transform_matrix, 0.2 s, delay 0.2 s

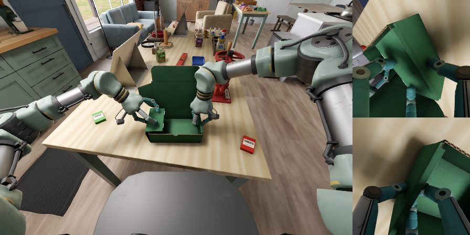R 504 -104 824, -10 4 -99, 8 100 3, 6, tips 0 -17 145, 6 4 142, -6 5 143. L 506 105 863, -1 -65 -76, 2 76 -65, 66, tips 0 42 147, 34 -20 146, -35 -20 146. Base. Head 0 47. Camera 105 0 1297, 68 0 -73, 0 -100 0
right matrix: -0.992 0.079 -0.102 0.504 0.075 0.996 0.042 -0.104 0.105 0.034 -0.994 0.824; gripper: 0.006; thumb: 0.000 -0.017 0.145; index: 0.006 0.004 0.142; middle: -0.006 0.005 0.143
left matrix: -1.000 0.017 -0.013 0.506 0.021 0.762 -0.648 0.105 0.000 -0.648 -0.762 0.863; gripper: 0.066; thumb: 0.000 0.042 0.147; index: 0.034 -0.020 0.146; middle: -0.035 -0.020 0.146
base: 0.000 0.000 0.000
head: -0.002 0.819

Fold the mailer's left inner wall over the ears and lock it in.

right matrix: -0.992 0.076 -0.101 0.504 0.072 0.996 0.047 -0.103 0.104 0.039 -0.994 0.822; gripper: 0.001; thumb: 0.000 -0.009 0.142; index: 0.002 0.001 0.139; middle: -0.001 0.001 0.140
left matrix: -1.000 0.015 -0.004 0.506 0.016 0.925 -0.380 0.091 -0.002 -0.380 -0.925 0.843; gripper: 0.065; thumb: 0.000 0.040 0.147; index: 0.034 -0.020 0.147; middle: -0.033 -0.019 0.147
